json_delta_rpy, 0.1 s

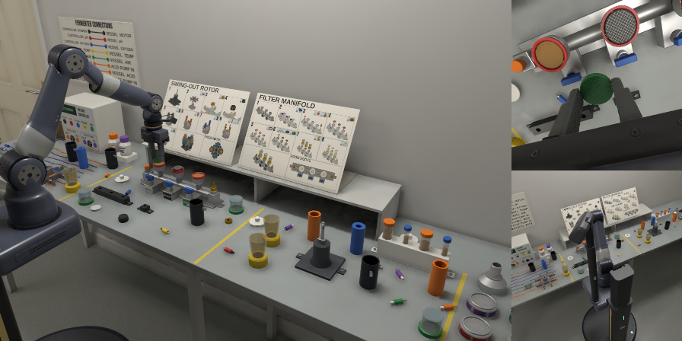R 534 -100 167, 0 0 -100, -8 -100 0, 39. Base. Camera -588 -1273 853, 76 49 -43, 53 -85 -1

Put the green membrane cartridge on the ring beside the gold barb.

{"arm": {"position": {"x": 0.2, "y": -0.4, "z": -0.1}, "grip": 0.27}, "base": {"forward": -0.5, "left": -28.2, "turn_left": 0.0}}
